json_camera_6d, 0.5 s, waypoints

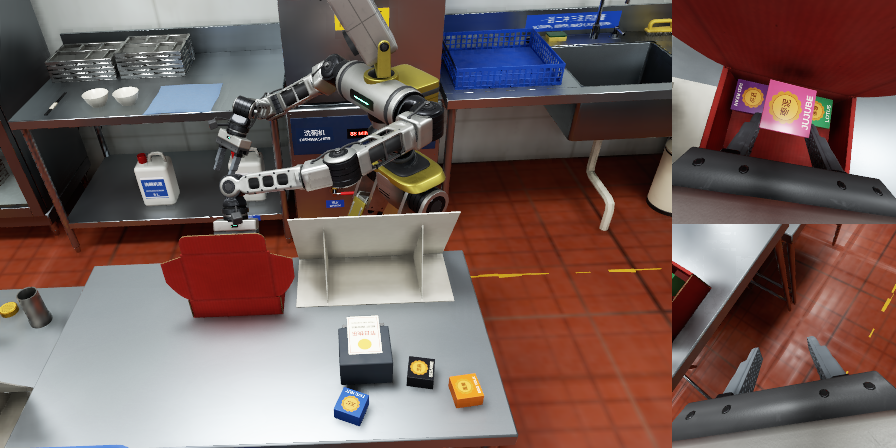R -354 -169 1736, -35 91 22, -71 -41 58, 63. L -257 108 1448, 4 99 12, -100 4 2, 59. Base. Camera 1867, -5 -79 -61
{"right": {"position": [-0.354, -0.169, 1.736], "rotation": [-0.617, -0.044, -0.785, -0.707, -0.407, 0.579], "gripper": 0.063}, "left": {"position": [-0.257, 0.108, 1.448], "rotation": [-0.016, 0.119, -0.993, -0.999, 0.039, 0.020], "gripper": 0.059}, "base": [0.000, 0.000, 0.000]}

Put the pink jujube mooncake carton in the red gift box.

{"right": {"position": [-0.354, -0.169, 1.736], "rotation": [-0.617, -0.044, -0.785, -0.707, -0.407, 0.579], "gripper": 0.063}, "left": {"position": [-0.256, 0.144, 1.476], "rotation": [-0.016, 0.118, -0.993, -0.999, 0.039, 0.021], "gripper": 0.049}, "base": [0.000, 0.000, 0.000]}
